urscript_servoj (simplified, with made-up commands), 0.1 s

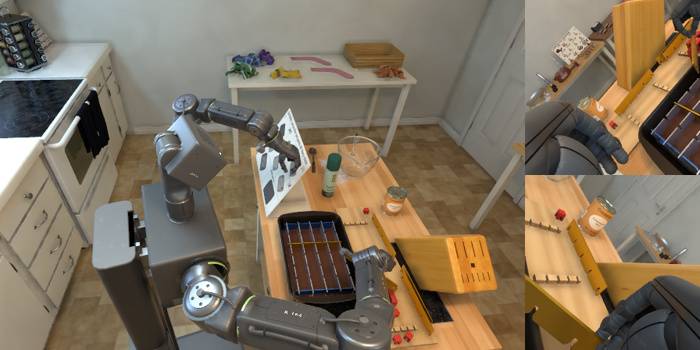R joints 109 44 -123 104 59 -35 57, 588 -143 1026, 12 3 -99, 91 40 12, 0, tips 13 35 104, 20 44 105, 5 44 105, -8 36 47, -19 35 43. L joints 139 74 -121 130 90 -59 32, 442 227 1173, 5 -3 -100, -90 43 -6, 9, tips 13 -29 104, 20 -50 106, 5 -50 105, -8 -33 55, -18 -33 50. Torso joints 776. Base. Camera 41 -575 1894, 27 72 -64, 94 -33 3
right: servoj([1.8943, 0.7610, -2.1489, 1.8169, 1.0210, -0.6149, 0.9996])
right: rq_move(255)
right: set_thumb([0.013, 0.035, 0.104])
right: set_index([0.020, 0.044, 0.105])
right: set_middle([0.005, 0.044, 0.105])
right: set_ring([-0.008, 0.036, 0.047])
right: set_little([-0.019, 0.035, 0.043])
left: servoj([2.4335, 1.2978, -2.1163, 2.2649, 1.5685, -1.0356, 0.5635])
left: rq_move(227)
left: set_thumb([0.013, -0.029, 0.104])
left: set_index([0.020, -0.050, 0.106])
left: set_middle([0.005, -0.050, 0.105])
left: set_ring([-0.008, -0.033, 0.055])
left: set_little([-0.018, -0.033, 0.050])
set_torso([0.776])
set_base([0.000, 0.000, 0.0000])

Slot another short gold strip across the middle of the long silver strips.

right: servoj([1.9185, 0.7154, -2.1718, 1.8308, 1.1831, -0.5119, 0.7709])
right: set_thumb([0.019, 0.072, 0.078])
right: set_index([0.015, 0.024, 0.094])
right: set_middle([0.003, 0.025, 0.092])
right: set_ring([-0.008, 0.035, 0.047])
right: set_little([-0.018, 0.036, 0.043])
left: rq_move(226)
left: set_thumb([0.013, -0.028, 0.104])
left: set_ring([-0.008, -0.034, 0.055])
left: set_little([-0.018, -0.033, 0.049])
set_base([0.000, 0.000, 0.0003])
